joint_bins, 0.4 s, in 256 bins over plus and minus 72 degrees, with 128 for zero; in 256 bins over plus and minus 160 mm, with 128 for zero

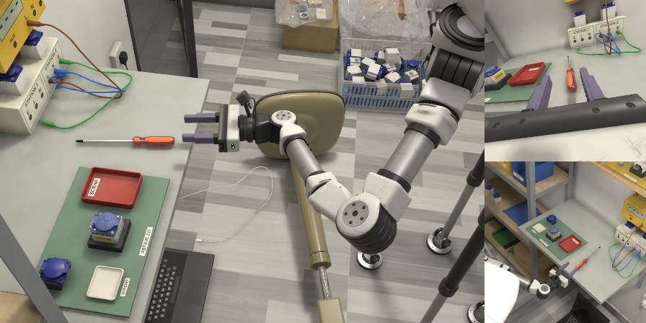R joints -43 71 120 123 36 -71 77, 750 -209 67, 95 -31 -3, -31 -95 0, 49. Torso joints 678. Base. Camera 883 662 1066, -18 -59 -79, -96 29 0

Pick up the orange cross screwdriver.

129 125 132 124 134 128 125 114 128 128 128 128
